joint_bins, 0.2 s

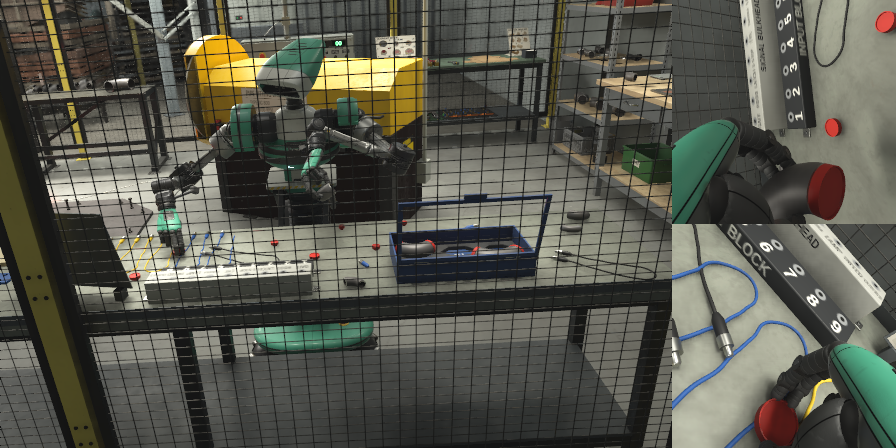R joints 13 53 4 102 62 -70 -11, 511 -391 21, 1 0 -100, 95 31 1, 35, tips 15 21 124, 24 70 126, 6 72 125, -10 40 63, -21 39 57. L joints 74 36 -56 124 42 -104 6, 485 109 188, 31 52 -79, -70 69 17, 33, tips 13 -24 123, 25 -72 126, 5 -74 126, -10 -43 56, -22 -42 51. Torso joints 241. Base. Camera 2193 182 809, -92 -2 -40, 0 100 -6

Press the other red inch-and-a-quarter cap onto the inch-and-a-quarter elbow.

133 132 130 131 131 121 132 55 128 128 128 128 127 128 128 126 128 128 128 127 128 128 127 138 117 106 124 111 125 109 48 128 128 128 128 128 128 128 128 128 128 128 128 128 128 128 128 128 128 128
